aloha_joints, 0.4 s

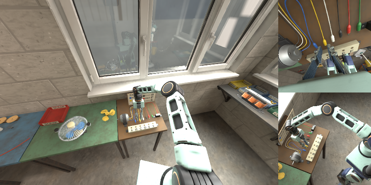R joints -4 80 44 67 138 -74 -149, 466 241 807, -39 -13 -91, 30 -95 0, 23. Torso joints 440. Base. Camera 2 151 1582, 72 14 -68, 19 -98 0
[-0.072, 1.400, 0.765, 1.163, 2.409, -1.300, -2.597, 0.17, 0.440, 0.000, 0.000, 0.000]

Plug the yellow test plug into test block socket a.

[-0.081, 1.420, 0.765, 1.130, 2.410, -1.314, -2.609, 0.17, 0.440, 0.000, 0.000, 0.000]
